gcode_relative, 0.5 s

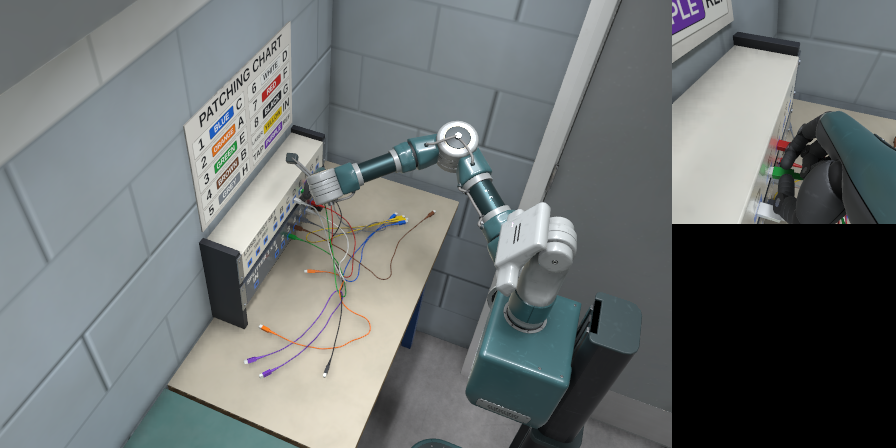R 650 -314 213, 51 -4 -86, -8 -100 0, 0, tips 14 37 105, 19 57 108, 7 45 62, -10 43 56, -22 42 51. Base. Camera 146 774 1345, 25 -65 -72, -92 -39 4

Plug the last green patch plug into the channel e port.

G91 G1 X-4.9 Y-0.6 Z-0.9
M100 (base) 0.2 -0.1 0.0
